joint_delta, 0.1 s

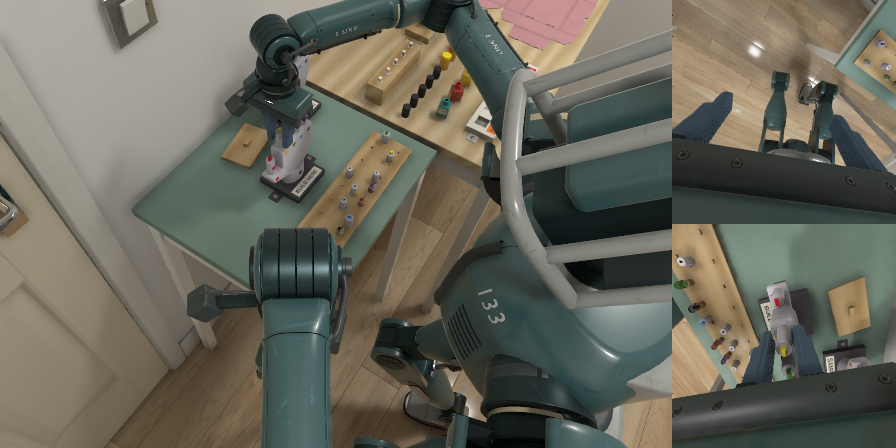R joints 109 52 -105 97 -79 89 -29, 479 -273 162, 0 0 -100, 95 -31 0, 23. L joints 135 45 -98 118 -51 97 -107, 316 156 310, 0 0 -100, 0 -100 0, 110. Torso joints 314. Base. Camera 259 336 877, 9 -53 -84, -97 -25 5

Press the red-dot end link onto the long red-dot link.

R514497509493511520498500 B500500500
